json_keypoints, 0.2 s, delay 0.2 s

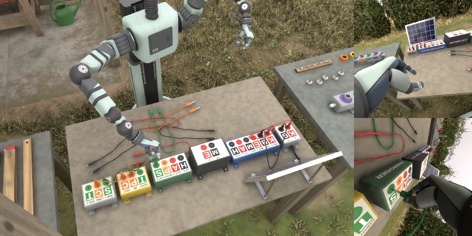R 618 -342 132, 68 -20 -71, 25 97 -3, 4, tips 14 27 105, 13 50 106, 5 38 53, -8 36 47. L 346 375 252, 6 -54 -84, -99 -12 0, 14, tips 13 -20 104, 13 -58 105, 6 -37 62, -9 -34 55. Base. Camera 1144 -575 1238, -49 32 -81, 56 83 0
{"right": {"points": [536.9, -318.2, 217.6, 614.9, -353.4, 132.5, 621.0, -329.9, 131.9], "thumb": [13.8, 27.3, 104.8], "index": [13.1, 50.3, 106.0], "middle": [5.3, 38.1, 52.7], "ring": [-8.2, 36.5, 46.7]}, "left": {"points": [338.1, 439.4, 352.4, 328.6, 372.5, 251.7, 362.8, 376.8, 251.5], "thumb": [12.7, -20.5, 104.4], "index": [13.1, -58.3, 105.4], "middle": [5.5, -36.8, 62.1], "ring": [-8.6, -33.7, 55.1]}, "base": [0.0, 0.0, 0.000]}

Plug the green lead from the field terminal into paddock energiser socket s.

{"right": {"points": [536.9, -318.5, 209.5, 615.4, -351.6, 124.4, 620.5, -332.2, 123.9], "thumb": [15.0, 41.0, 100.7], "index": [15.1, 38.0, 101.9], "middle": [5.3, 38.1, 52.6], "ring": [-8.2, 36.5, 46.6]}, "left": {"points": [338.2, 438.9, 352.5, 329.1, 372.1, 251.8, 362.7, 376.3, 251.7], "thumb": [12.7, -20.6, 104.4], "index": [13.0, -58.1, 105.4], "middle": [4.7, -36.7, 61.8], "ring": [-8.7, -33.7, 55.2]}, "base": [0.0, 0.2, 0.000]}
